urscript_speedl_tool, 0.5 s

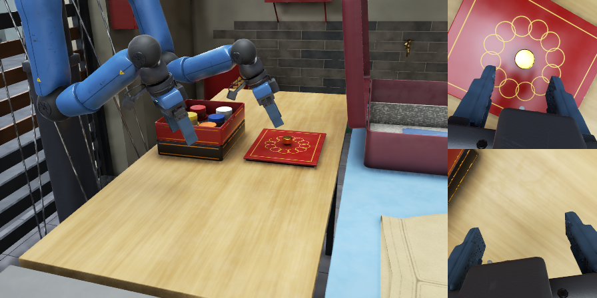R -117 380 1012, 30 94 17, 47 1 -88, 94. L 144 428 1225, 43 90 -1, -3 0 -100, 60. Base. Camera 526, -1 39 92, 100 4 0

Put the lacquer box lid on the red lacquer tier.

speedl(in_tool([-0.001, 0.000, 0.000, 0.00, 0.00, 0.00]), a=5) # right
rq_move(1) # right
speedl(in_tool([0.000, 0.001, 0.099, 0.00, 0.00, 0.00]), a=5) # left
rq_move(93) # left
set_base([0.000, 0.000, 0.000])
